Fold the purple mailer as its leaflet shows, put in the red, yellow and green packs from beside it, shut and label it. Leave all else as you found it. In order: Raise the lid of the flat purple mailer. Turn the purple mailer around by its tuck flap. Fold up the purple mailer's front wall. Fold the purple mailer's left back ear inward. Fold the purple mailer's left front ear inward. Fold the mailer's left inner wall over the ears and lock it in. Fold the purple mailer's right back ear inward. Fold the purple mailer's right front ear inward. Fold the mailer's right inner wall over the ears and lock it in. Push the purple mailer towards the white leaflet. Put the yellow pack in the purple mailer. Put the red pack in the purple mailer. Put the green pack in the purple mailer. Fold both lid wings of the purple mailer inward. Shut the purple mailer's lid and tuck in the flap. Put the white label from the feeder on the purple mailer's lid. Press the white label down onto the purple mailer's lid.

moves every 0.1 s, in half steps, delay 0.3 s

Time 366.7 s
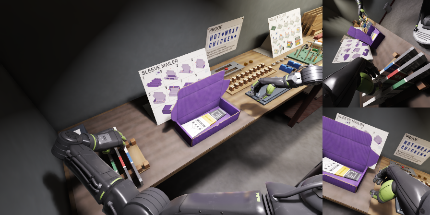C543 R607636409462593497453484587022t515528624i521565625m504565626r487566621l473568609e711583372 L447641343489595529415506448018t515470624i521437625m504437625r487436621l473434609e488600275

hold
L502506504
L502518507502502501500
L502528504
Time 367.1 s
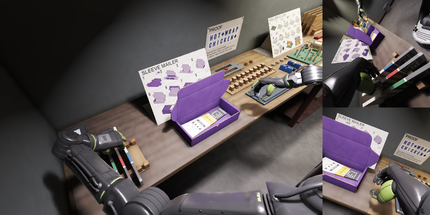C543 R607636409462593497453484587022t515528624i521565625m504565626r487566621l473568609e711583372 L447641343488595529415505448018t515470624i521437625m504437625r487436621l473434609e488600275

L500534503
L500538500
L501536498
L502524497
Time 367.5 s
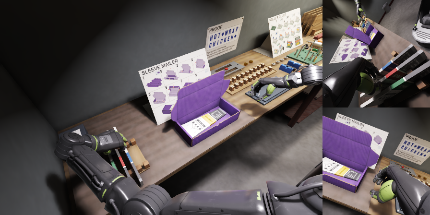C543 R607636409462593497453484587022t515528624i521565625m504565626r487566621l473568609e711583372 L447646344488595529414505449018t515470624i521437625m504437625r487436621l473434609e488601277

L502518497497500500500m500499501
Lm500498502
hold
Lt500495500i500504500m501501502r500504500l499505500
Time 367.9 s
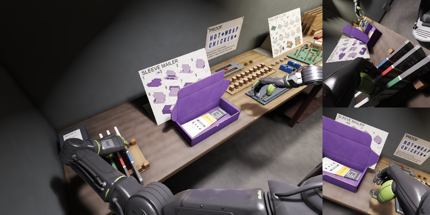C543 R607636409462593497453484587022t515528624i521565625m504565626r487566621l473568609e711583372 L447651345488594531414506449017t515470624i521437625m504439624r487436621l473434609e489601279

L502514497498500503500m501502501
L501514496500500503500t500495500i500505500m500502501r500505500l500505500
R498498499 L500514493500500503500t500495500i500505500m500503501r500505500l500505500
L500514493500500503500t500501500i500505500m500498501r500505500l500505500
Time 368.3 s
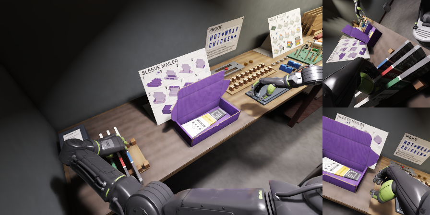C543 R607636409462593497453484587022t515528624i521565625m504565626r487566621l473568609e711583372 L447651345489594532414507449013t515468624i522439625m504441624r487438621l472437609e489602278

L500512493502500504500i499505500r500505500l500505500
L500512493503502502500t501494498i499501499m501500500r500501500
Lt501486496i499503498m501503500l500502500
L501510496497500500500t502480494i500505497m501505499r500501499
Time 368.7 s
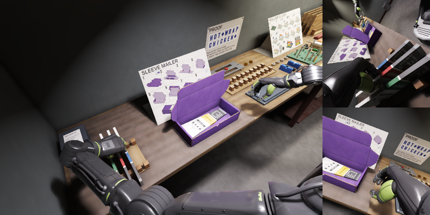C543 R607636409462593497453484587022t515528624i521565625m504565626r487566621l473568609e711583372 L447651345487593535414507450009t514467625i522444626m503442624r487444622l472443609e489603276

Lt502481494i500509497r501503499
Lt502483494
L502508497
L502494497r500504498
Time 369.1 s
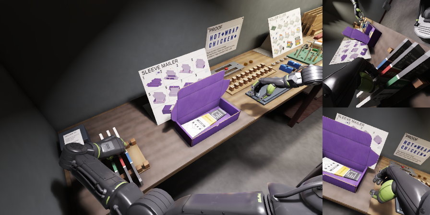C543 R607636409462593497453484587022t515528624i521565625m504565626r487566621l473568609e711583372 L446651344487592537414507450005t515463624i521444625m504443624r487443622l472446609e489604275

L502476497
L502446497
L502422497
L504412498
L506410499500498500500
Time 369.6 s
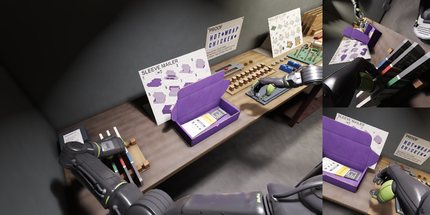C543 R606636409462593497453484587022t515528624i521565625m504565626r487566621l473568609e711583372 L446648344487593535414507450005t515464624i522444626m504443625r487444622l472446609e489603274

L521412505503492500500i499510496m500504498r501501500
L539422511506482499500
L563454519508468499500
L585484526512460497500
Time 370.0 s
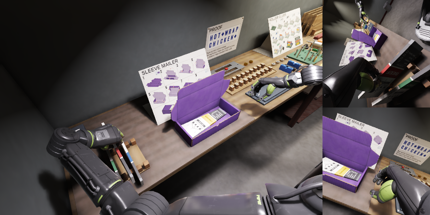C543 R607636409462593497453484587022t515528624i521565625m504565626r487566621l473568609e711583372 L447629344486592535414506449005t515463624i522443626m504443625r487445621l472446609e487599271

L600498529514454495500
L614500534515448496500
L625502540517442497500
L630502543518442496500
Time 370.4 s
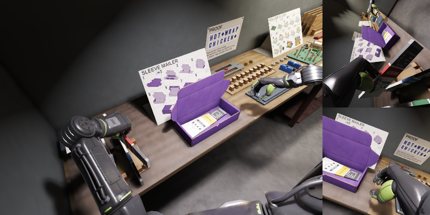C543 R607636409462593497453484587022t515528624i521565625m504565626r487566621l473568609e711583372 L461622349478590537430511430005t515463624i521443625m504443625r488445621l472446609e492610259

L627502546518444496500e550558520
L625504550515446496500
L623506556515450496500
L621506562515454496500
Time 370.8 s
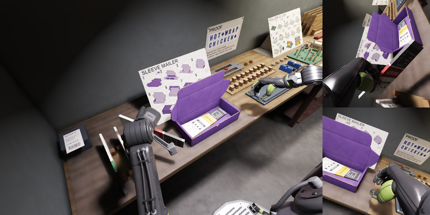C543 R607636409462593497453484587022t515528624i521565625m504565626r487566621l473568609e711583372 L487623357464587535465522409005t515463624i521443625m504443625r488445621l472446609e503622256

L616508565514456498500t500484494
L615510567511458498500e604530599
L615512567510460500500e563500596
L610512566510462500500e546482599
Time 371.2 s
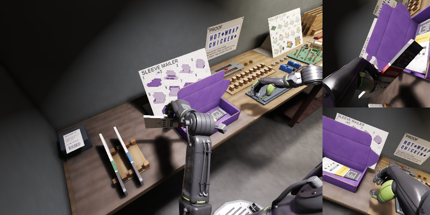C543 R607636409462593497453484587022t515528624i521565625m504565626r487566621l473568609e711583372 L513625370456585529500532405005t515463624i521443625m504443625r488445621l472446609e525637277

L604514564511464498500e567482594
L593510556510470500500e566478583
L574506542507476500500e543472569
L539502521506486499500e519478541
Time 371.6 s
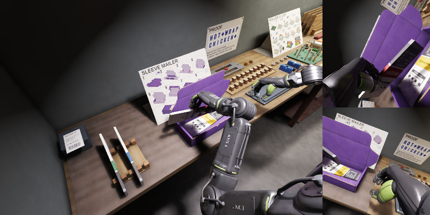C543 R607636409462593497453484587022t515528624i521565625m504565626r487566621l473568609e711583372 L538628385449584521528539412005t515463624i521443625m504443625r488445621l472446609e540635298

hold
Lt500487496i499508497r500501500
L498498496t500490497i499507497
hold
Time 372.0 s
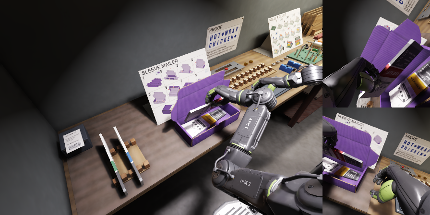C543 R607636409462593497453484587022t515528624i521565625m504565626r487566621l473568609e710583372 L551629393446583517541543419005t515463624i521443625m504443625r488445621l472446609e545631307

hold
L499524502505500506500i500507498e480496500
L495550506509498512500e463492500
L491562506511498516500e467492498
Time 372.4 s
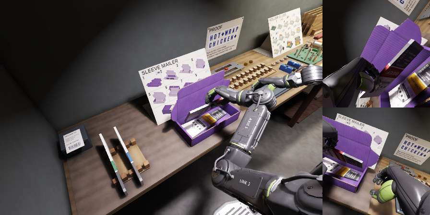C543 R607636409462593497453484587022t515528624i521565625m504565626r487566621l473568609e711583372 L551629393447583517541543419006t515464624i521443625m504443625r488445622l472446609e545631307

L491562506511498516500t500487496i499508497e486500492
L496556502512498514500t500489496i499507497e501508488
L501546498513500509500e506510489
L501536496512500507500
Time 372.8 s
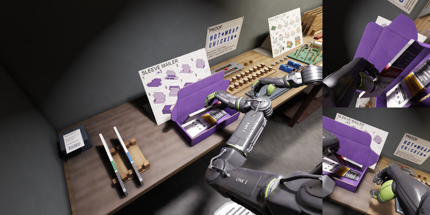C543 R607636409462593497453484587022t515528624i521565625m504565626r487566621l473568609e710583372 L549640395439576522537551423006t515464624i522444625m504443625r488445622l472446609e539630306

L499528494511500506500
L498516496
Lt500488496
Lt500486496m500504498
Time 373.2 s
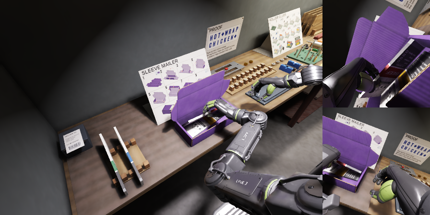C543 R607636409462593497453484587022t515528624i521565625m504565626r487566621l473568609e711583372 L549650395434570528534561428006t515464624i521444625m504443625r488445622l472446609e540633303

Lt500484495i499508497m500505498
Li499509497
hold
L500496497
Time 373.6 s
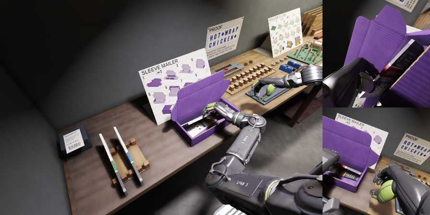C543 R607636409462593497453484587022t515528624i521565625m504565626r487566621l473568609e711583372 L549651395433569529533562429006t515464624i521443625m504443625r488445622l472446609e540633303

hold
L498496496
hold
hold
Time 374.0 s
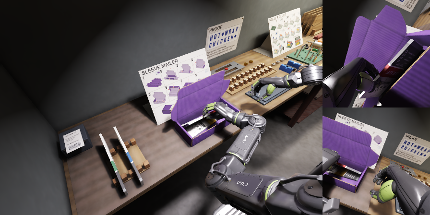C543 R607636409462593497453484587022t515528624i521565625m504565626r487566621l473568609e711583372 L549651395433569529533562429005t515463624i521443625m504443625r488445622l472446609e540633303

hold
L496504499495516484500t500492498i500505499m500503499
L493510502489530467500t501500500i500501500m500501500r500501500
L489514502486532462500t500502500i500498500m500497500r500498500l500498500
L490516500484526464500t500503499i500496499m500495500r500495500l500495500
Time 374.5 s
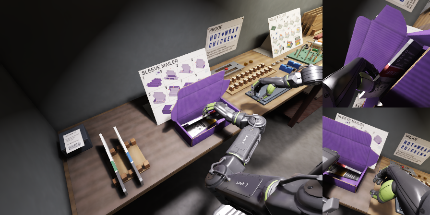C543 R607636409462593497453484587022t515528624i521565625m504565626r487566621l473568609e711583372 L549651395433569529533562429005t515463624i521443625m504443625r488445622l472446609e540633303

L496518499484514471500t499509499i500488500m500489500r500487500l500485500
L498520499482502477500t500511499i500487499m500490500e494494508
L500522497480494483500i500492500m500493501r500491500l501491500e505494516
L500520493478490486500t500503500i500498500l500495500e513494519
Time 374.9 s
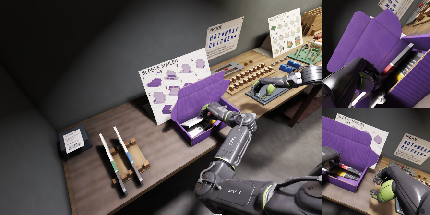C543 R607636409462593497453484587022t515528624i521565625m504565626r487566621l473568609e711583372 L548655396462587532531544416013t515468624i521439625m504440625r488442621l472442609e529632296

L504514488473490485500i500501500
L506498485473494485500t500498501
L503458490480500490500i500503500
L497414498489504494500t500498500
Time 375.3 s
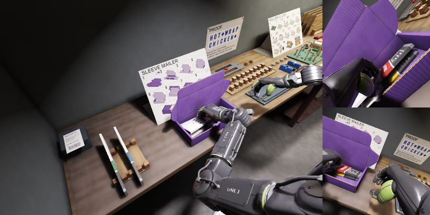C543 R607636409462593497453484587022t515528624i521565625m504565626r487566621l473568609e711583372 L549660395473595516539526412033t515478624i521429625m504431625r488431622l473429609e531631300

L494402501494504498500
L494414501497504498500e487470535
L497448500498504499500
L498480499
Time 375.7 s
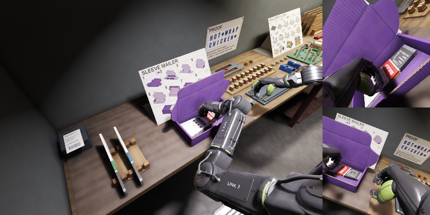C543 R607636409462593497453484587022t515528624i521565625m504565626r487566621l473568609e711583372 L549649393479598503540512409030t515476625i521431626m504431626r488430622l472428609e531627306

hold
hold
L473494480501510496500t500495500i500506500m500506500r500505500l500505500
L444488461501522488500
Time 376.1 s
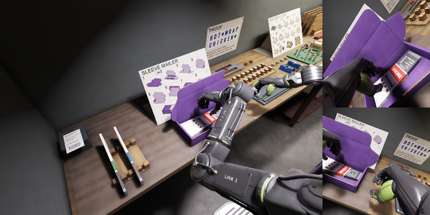C543 R607636409462593497453484587022t515528624i521565625m504565626r487566621l473568609e711583372 L549640394480598503538510408030t515476624i521431626m504431626r488430622l472428609e529624309

L417482441500532483500t500495500r500505500l500505500
L402478430500540480500t500495499i500503499m500502499
L395476427501542478500t500499500i500500499m500500499
L396476429501542478500i500499500
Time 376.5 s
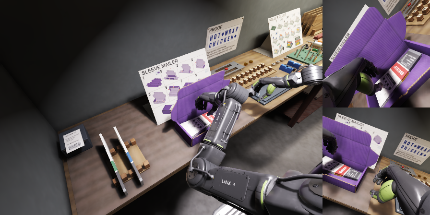C543 R607636409462593497453484587022t515528624i521565625m504565626r487566621l473568609e711583372 L542639389486599505528509405020t515471624i521436626m504436626r488435622l472433609e518625299

L395480430500544480500m500499500
L394482432502544484500
L390488437503542492500
L389494441506542499500
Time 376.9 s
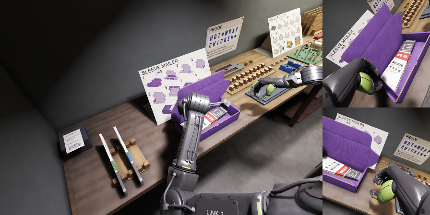C543 R607636409462593497453484587022t515528624i521565625m504565626r487566621l473568609e711583372 L520635374502600507498507400018t515470624i521437625m504437625r488436622l472434609e500618276

L390500447508542506500
L389506448508540513500
L388510453510540517500
L387512454512540521500
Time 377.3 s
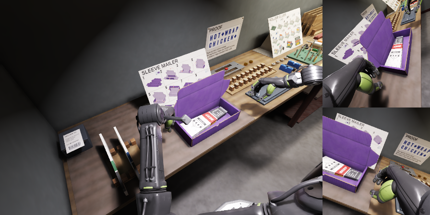C543 R607636409462593497453484587022t515528624i521565625m504565626r487566621l473568609e711583372 L496633361508599508468511406019t515470624i521436625m504436625r488436622l472434609e492610264

L387514454513540522500
L388514453512540521500
L390514454512538521500
L395512457510536520500
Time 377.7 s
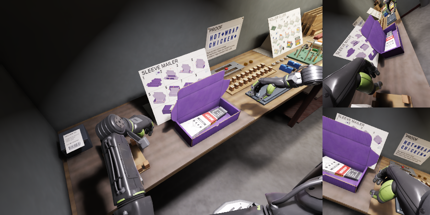C543 R607636409462593497453484587022t515528624i521565625m504565626r487566621l473568609e711583372 L471636351499599515440512421019t515470624i521436625m504436625r488436622l472434609e489604263

L408510462509532519500
L428508469507526515500
L460504480503516510500
hold
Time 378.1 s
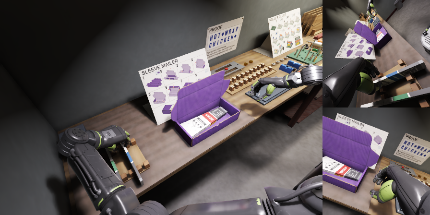C543 R607636409462593497453484587022t515528624i521565625m504565626r487566621l473568609e711583372 L447639342491596526420509441019t515470624i521436625m504436625r488436622l472434609e486596273

hold
hold
hold
hold
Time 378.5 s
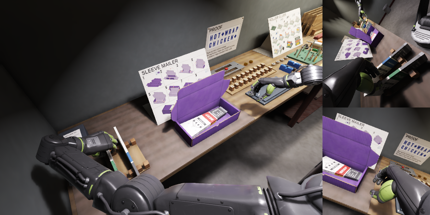C543 R607636409462593497453484587022t515528624i521565625m504565626r487566621l473568609e711583372 L439640339489595529414506449019t515470624i521436625m504436625r488436622l472434609e485591279

L503500500
L504500501
hold
hold
hold
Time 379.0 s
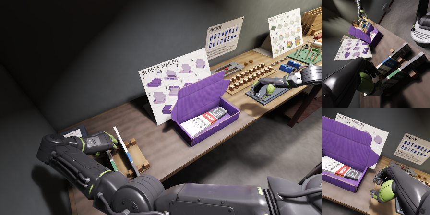C543 R607636409462593497453484587022t515528624i521565625m504565626r487566621l473568609e711583372 L439640339489595529414505449019t515470624i521436625m504436625r488436622l472434609e485591279

L503514500
L503530500
L504536501
L503534500
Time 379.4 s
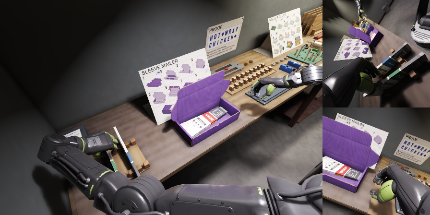C543 R607636409462593497453484587022t515528624i521565625m504565626r487566621l473568609e711583372 L439641340489595529414505449019t515470624i521436625m504436625r488436622l472434609e485592279

L503534500
L504532501
L504520498
hold
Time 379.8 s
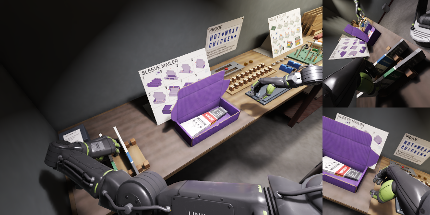C543 R607636409462593497453484587022t515528624i521565625m504565626r487566621l473568609e711583372 L440649340489595529414505449019t515470624i521436625m504436625r488436622l472434609e486593281

hold
hold
hold
hold
L503496500
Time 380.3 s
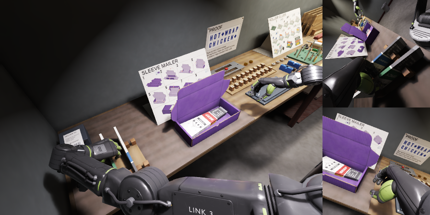C543 R607636409462593497453484587022t515528624i521565625m504565626r487566621l473568609e711583372 L440652340489595529414505449019t515470624i521436625m504436625r488436622l472434609e486593284

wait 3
Lt500495500i500505500m500504501r500505500l500506500
hold
L502498497t500495500i500505500m500505500r500505500l500506500
Lt499500500i500505500m500506500r500505500l500506500
Lt500501500i500505500m500506500r500505500l500506500
Li500505500m500506500r499500500l500505500
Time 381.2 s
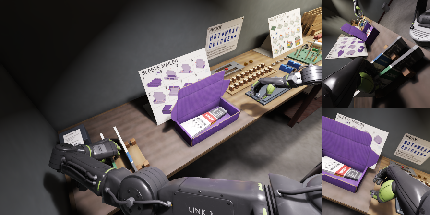C543 R607636409462593497453484587022t515528624i521565625m504565626r487566621l473568609e711583372 L440652340489595529414505449011t515466625i521440625m504440626r488441622l472439609e486593284

Li500506500m500501500r500498500
Lt501491498i500503499m500501499r500501499l500503500
Lt501484495i500505497m501502498
Lt502479493i499508495m501505497
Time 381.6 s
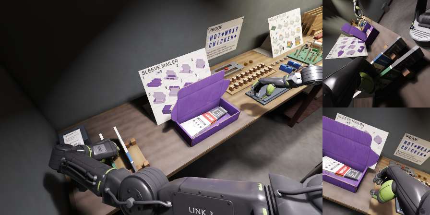C543 R607636409462593497453484587022t515528624i521565625m504565626r487566621l473568609e711583372 L440652340489595529414505449008t515469625i521446626m504446626r487443622l472446610e486593284

Lt502481493
Lt501481494i499511496m500507498l500502500
L503498500t501482494r500502499
hold
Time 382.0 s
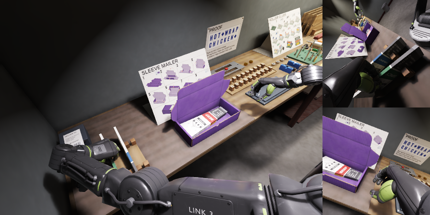C543 R607636409462593497453484587022t515528624i521565625m504565626r487566621l473568609e711583372 L440653340489595529414505449005t515465624i521445625m504445625r487444621l472448610e486593284

L503482500
L503452500
L504424498
L505410496
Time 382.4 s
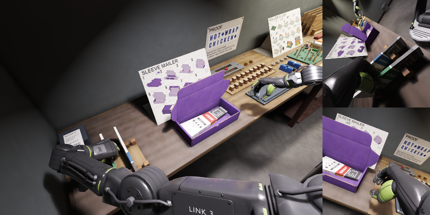C543 R607636409462593497453484587022t515528624i521565625m504565626r487566621l473568609e711583372 L440651340489595529414505449005t515466624i521446626m504445626r487444621l472450610e486593283

L504408498
L504408501
L516424505503492500500
L542452514506482499500e501526441
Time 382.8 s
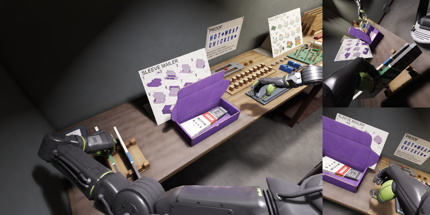C543 R607636409462593497453484587022t515528624i521565625m504565626r487566621l473568609e711583372 L440634340488595529414505449005t515465624i521446626m504446626r487445621l472450610e484591277

L561474518508476499500
L573480522508472499500
L586488528510466497500
L598496535512460497500
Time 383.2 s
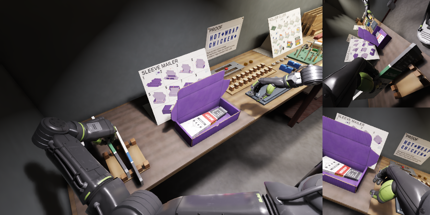C543 R607636409462593497453484587022t515528624i521565625m504565626r487566621l473568609e711583372 L447623343485594530420507440005t515465624i521446626m504446626r487445621l472450610e484595266

L615500540514456498500
L625500542515452496500
L633500546516450495500e527540483
L635502550516450495500e536562519
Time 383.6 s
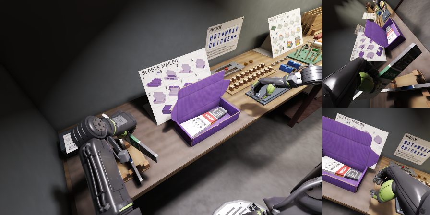C543 R607636409462593497453484587022t515528624i521565625m504565626r487566621l473568609e711583372 L464622349478592531438512423005t515465624i521446626m504446626r487445621l472450610e488601255

L630504556515452496500i499511495m501507497r501500500e549582558
L623506559514454498500e566592589
L618506562514458498500e583590606
L616510565514460498500
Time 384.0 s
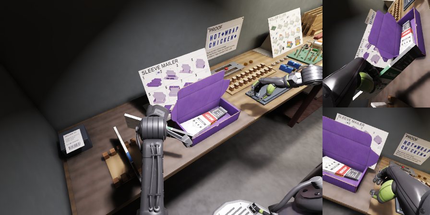C543 R607636409462593497453484587022t515528624i521565625m504565626r487566621l473568609e711583372 L495623361468590531474523406005t515465624i521446626m504446626r488445621l472450610e497615255

L615514567513462499500
L613514569510464500500
L612516570510464500500e590514604
L611516569511464498500e564488602
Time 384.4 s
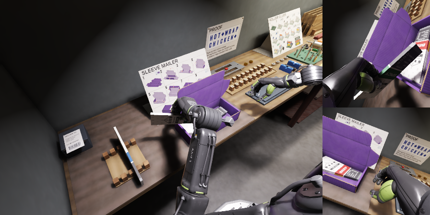C543 R607636409462593497453484587022t515528624i521565625m504565626r487566621l473568609e711583372 L520626375461587529504533406005t515465624i521446626m504446626r488445621l472450610e517633278

L595512560510468500500e565484587
L577510547508474499500e565486570
L549504528506486499500e540488544
L518500509503496500500e513492517
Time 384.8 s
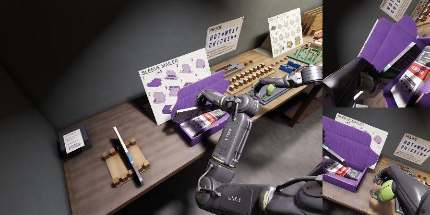C543 R607636409462593497453484587022t515528624i521565625m504565626r487566621l473568609e711583372 L541629388456586524526538411005t515465624i521446626m504446626r488445621l472450610e531634295

hold
hold
hold
hold
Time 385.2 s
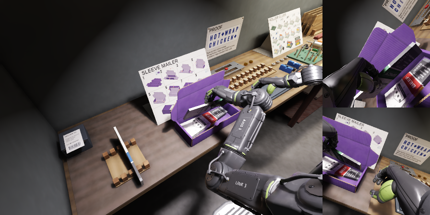C543 R607636409462593497453484587022t515528624i521565625m504565626r487566621l473568609e710583372 L550630394454586522534541415005t515465624i521446626m505446626r488445621l472450610e540631305

hold
L498498496
hold
hold
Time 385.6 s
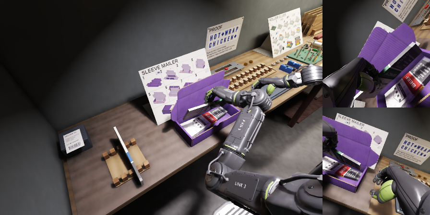C543 R607636409462593497453484587022t515528624i521565625m504565626r487566621l473568609e711583372 L550630394454586522534540415005t515465624i521446626m505446626r488445621l472450610e540631305

L498498499
hold
L498504499502498501500
L496524502508494503500t500482494m500507496
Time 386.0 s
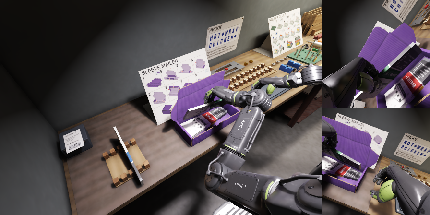C543 R607636409462593497453484587022t515528624i521565625m504565626r487566621l473568609e711583372 L550631394454586522534540415005t515465624i521446626m505446626r488445621l472450610e540631305

L494544508512492507500
L492556511514490508500
L493556510517490507500
L496548505515494506500
